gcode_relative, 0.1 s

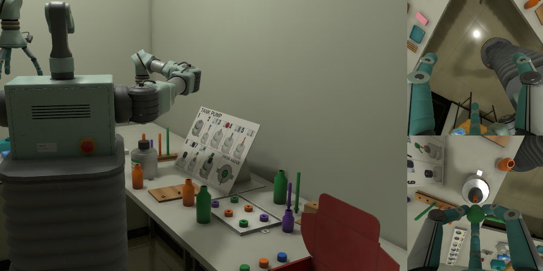R 593 -251 254, 0 0 -100, -12 99 0, 27, tips 0 -20 146, 19 11 146, -19 11 146. L 406 200 473, 0 0 -100, 0 -100 0, 142, tips 0 82 147, 71 -41 147, -71 -41 147. Base. Camera -1294 -147 687, 95 -18 -26, -19 -98 1

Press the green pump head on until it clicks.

T1 G91 G1 X0.3 Y0.0 Z-6.8 A0.0 B0.0 C0.0 S23.9
T1 M100 (thumb) 0.0 3.0 -3.0
T1 M100 (index) -3.0 -1.5 -4.5
T1 M100 (middle) 2.5 -2.0 -5.0
